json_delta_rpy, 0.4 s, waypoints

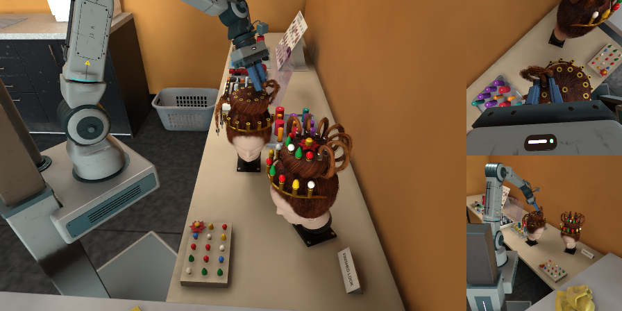R 501 -261 287, -1 -50 -87, -100 2 0, 18. Base. Camera -176 -779 674, 57 55 -61, 68 -74 -2

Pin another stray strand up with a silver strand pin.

{"arm": {"position": {"x": 0.4, "y": 8.6, "z": 14.9}, "rotation": {"roll": 0.2, "pitch": -0.1, "yaw": -0.1}}, "base": {"forward": -0.1, "left": 0.0, "turn_left": 0.0}}
